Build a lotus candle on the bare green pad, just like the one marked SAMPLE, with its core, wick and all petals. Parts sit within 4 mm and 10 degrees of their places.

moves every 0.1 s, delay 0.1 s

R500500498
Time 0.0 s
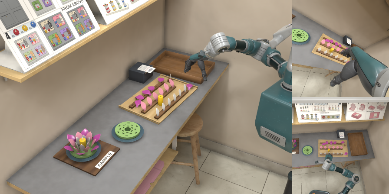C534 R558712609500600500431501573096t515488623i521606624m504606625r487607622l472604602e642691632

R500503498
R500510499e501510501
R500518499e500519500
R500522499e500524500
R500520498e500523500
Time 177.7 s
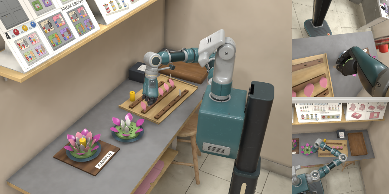C534 R503750607482594530514533407000t515540624i523551625m506552625r490543556l478542551e581703643

R487500479501480501500e474503499
R486499479501480501500
R486499479501481502500
R486499479501481502500
R487500479501480502500
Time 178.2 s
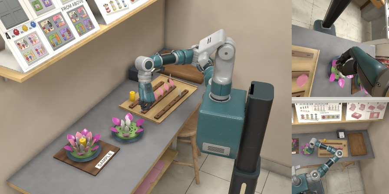C534 R495750596469592523544535418000t515540624i523551625m506552625r490543556l478542551e567704643

R487500479501480502500
R486502479501480502500
R486505480501480502500
R487519482500482502500
R490533484500485502500e485511494
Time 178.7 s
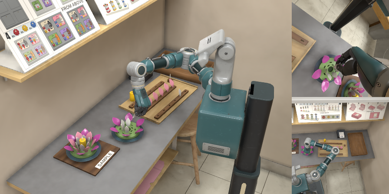C534 R487751586460591511569538439000t515540624i523551625m506552625r490543556l478542551e552706640

R494538489500490501500
R497531494500495501500
R500518497500498501500
hold
hold
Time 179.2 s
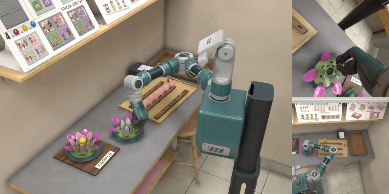C534 R485766582458590506576539448000t515540624i523551625m506552625r490543556l478542551e548711637

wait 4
R501500499
hold
hold
R502501499499500499500
R502503499497501499500
R502504499
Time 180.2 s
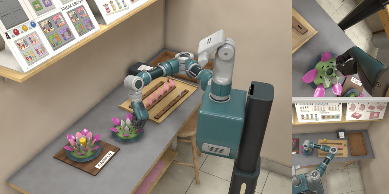C534 R485767582458591505576538448000t515540624i523551625m506552625r490543556l478542551e548712638

R501504499
R502502499
R502501499
R503501499
R502500500500500499500
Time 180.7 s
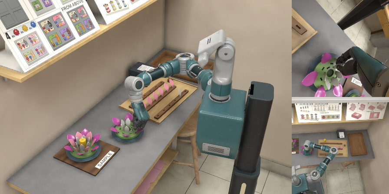C534 R486768582458591504576537446000t515540624i523551625m506552625r490543556l478542551e549712638

R499499500500501493500
R495498500500502487500
R492498499500502483500
R492498499500502482500
R492499499500501482500
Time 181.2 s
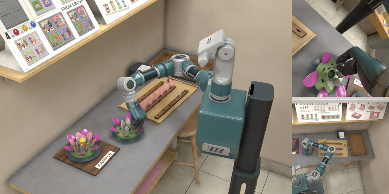C534 R484768583476597504580522444000t515540623i523551625m506552625r490543556l478542551e543713635

R492500498500501484500
R494500498501500490500t502518493i497488495
R498500498
hold
R501500499
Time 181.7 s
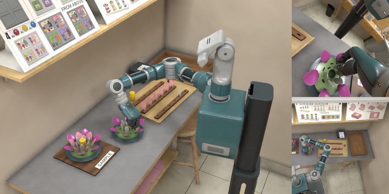C534 R482768583495600504582507444000t515540624i522551625m506552625r490543556l478542551e532714629

hold
hold
R500501499
R500502499
R500502499
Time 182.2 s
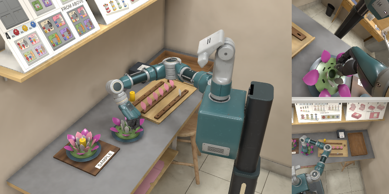C534 R482768583494600504582507444000t514539624i522551625m506552625r490543556l478542551e532714629

R500502498t501514495i499491496m500494497
Rt500505499i500497499m500498499
Rt500499500i500501500m500501500
Rt500499500i499502500
Rt500498500i499502500m500502500
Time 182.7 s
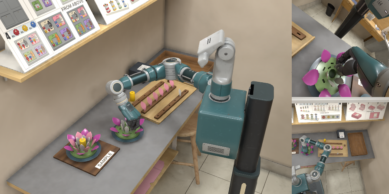C534 R482769583494600504582507444000t514538624i523552626m506553625r490543556l478542551e532714629

Rt500498500i500502500m500502500
R501500499t500497500i500503500m500503500
Ri500504500m500504500r500499501l500499501
Rt501500500i500504500r500499502
Ri501503500m500503500r500498506l501498505
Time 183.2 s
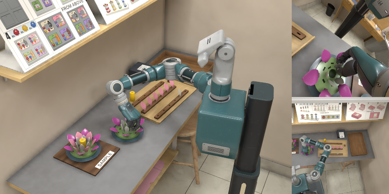C534 R482769583494600504582507444007t514534624i522557625m506557625r490542556l478541551e532714629

R501497499t501500500r500499504l500499504
R503487498r500499503l500499503e501492502
R505475497500501500500r500498503l501498503e503486504
R507463499500504500500r500498503l501499503
R509460504500508500500r500499503
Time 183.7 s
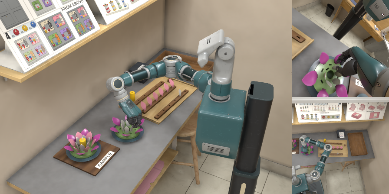C534 R483763582494600504582507443009t515535624i523559625m506559625r490540562l479538557e532711630

R511472510500513500500r500500502
R513488515500517500500l500500501
R514498517500520500500r500501501l500500501
R515500517500520500500r500501501
R515500517500520500500r500501501
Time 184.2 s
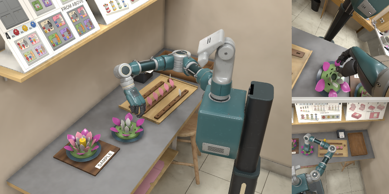C534 R489753589495600506563507423009t515535624i523559625m506559625r490540565l479539559e543707636

R514499518501520500500
R514500518501520500500
R514500517500520500500e534495509
R514500517500520500500e536495508
R514499518501521500500e535495506
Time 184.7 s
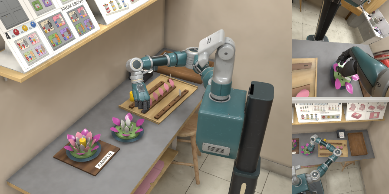C534 R496753599498600508532508406009t515535624i523559625m506559625r490540566l479539559e560706642

R514499518501521500500
R514499518500520500500
R514500517500520500500
R514500517501520500500
R515499517501520500500
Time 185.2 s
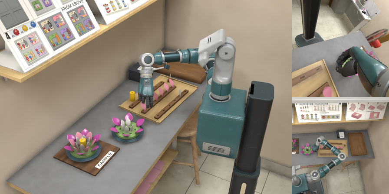C534 R503753608501600509495509401009t515535624i523559625m506559625r490540566l479539559e578704643

R515499518501520500500t500497500i500503500m500503500
R514499518501520500500
R514499518500520500500t500497500
R514499518500520500500
R514499518501520500500
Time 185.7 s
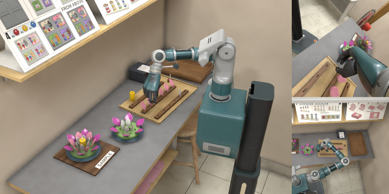C534 R511753618505600509460510409015t515532624i523562625m506562625r490540566l479539559e594702642

R514499517501520500500
R514500517501520500500
R514500518500520500500
R514499518500520500500
R514499518501520500500e525497490
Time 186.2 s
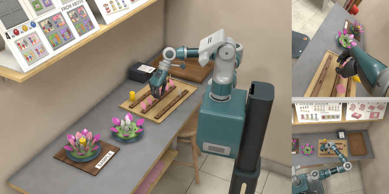C534 R518753628508599507431511429015t515531624i523562625m506562625r490540566l479539559e608699638

R514499518501520500500e522499490
R514499518500520500500
R514499518500520500500
R515500517500520499500
R515500517501521499500
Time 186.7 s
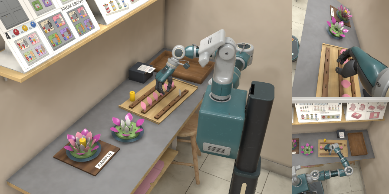C534 R525753638511599504410511458015t515531624i523562625m506562625r490540566l479539559e619697632

R514499518501521500500
R514499518500520500500
R514499518500520500500
R514499518500520499500
R514499518500520499500
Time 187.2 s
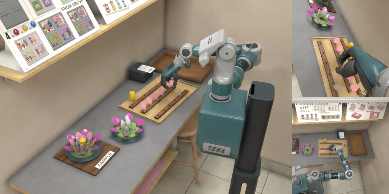C534 R533753647512599500401512494015t515531624i523562625m506562625r490540566l479539559e627694627

R514500518501520500500e509497492
R514500518501520500500e510499492
R514499518500520500500
R513499518500520499500
R514500518500520499500
